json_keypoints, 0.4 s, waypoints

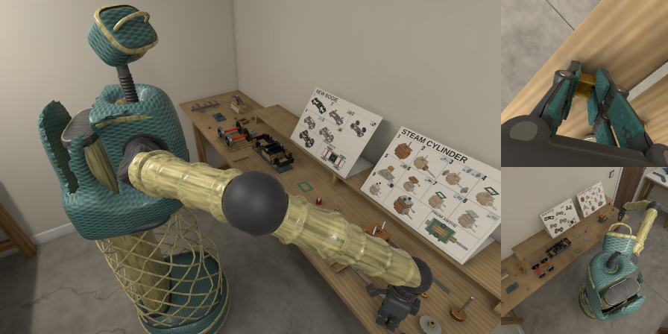R 720 -692 23, -1 -1 -100, 71 70 -1, 20. Base. Camera 266 -975 883, 16 79 -60, 97 -22 -4
{"arm": {"points": [720.9, -691.3, 142.9, 705.9, -706.5, 23.1, 734.5, -678.1, 22.7]}, "base": [0.0, 0.0, 0.000]}

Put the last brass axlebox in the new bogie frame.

{"arm": {"points": [703.3, -658.9, 237.9, 714.2, -681.0, 120.0, 726.7, -664.9, 119.9]}}
